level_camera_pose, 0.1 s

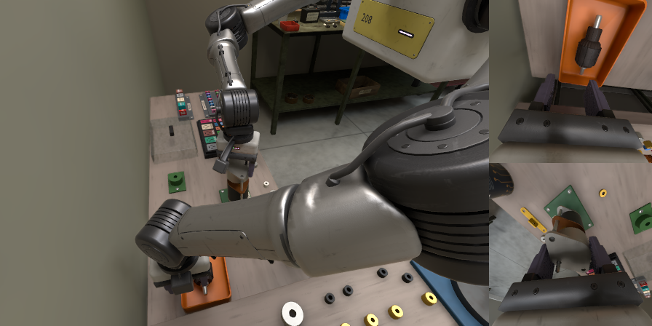R -6 430 437, 0 100 0, -99 0 16, 59. L -100 489 183, 0 100 0, 97 0 23, 50. Base. Camera 591, 2 69 73, 100 -3 0
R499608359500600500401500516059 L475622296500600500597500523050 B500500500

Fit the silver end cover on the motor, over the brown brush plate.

R499608360500600500401500516049
